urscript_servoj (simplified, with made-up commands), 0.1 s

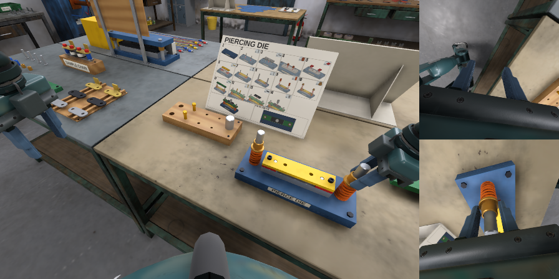R joints 103 88 -106 119 -83 74 -30, 376 -349 109, 13 23 -96, -87 49 0, 34. L joints 96 71 -78 113 -81 106 -62, 390 330 213, -1 0 -100, 96 -27 -1, 51. Torso joints 366. Base. Head 0 43. Camera 112 0 479, 73 0 -68, 0 -100 0
right: servoj([1.8014, 1.5277, -1.8474, 2.0826, -1.4509, 1.2870, -0.5278])
right: rq_move(176)
left: servoj([1.6793, 1.2348, -1.3658, 1.9725, -1.4086, 1.8437, -1.0797])
left: rq_move(137)
set_torso([0.366])
set_base([0.000, 0.000, 0.0000])
set_head([-0.0007, 0.7517])

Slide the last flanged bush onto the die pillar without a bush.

right: servoj([1.8010, 1.5286, -1.8476, 2.0849, -1.4527, 1.2853, -0.5268])
right: rq_move(151)
set_base([0.000, 0.000, -0.0002])
